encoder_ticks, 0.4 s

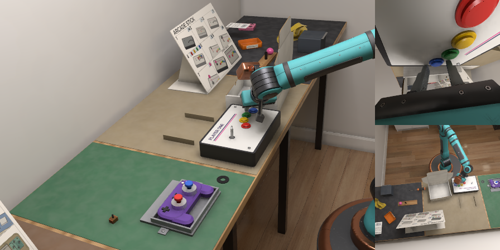R joints -39 -13 123 -47 68 95, 527 179 926, 54 -44 -72, 63 78 0, 39. Base. Camera -312 1335 1680, 62 -61 -49, -73 -68 -8
1609,1899,3443,1512,2818,3134,39,0,0,2048

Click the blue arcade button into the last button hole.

1611,1897,3434,1516,2825,3124,39,0,0,2048
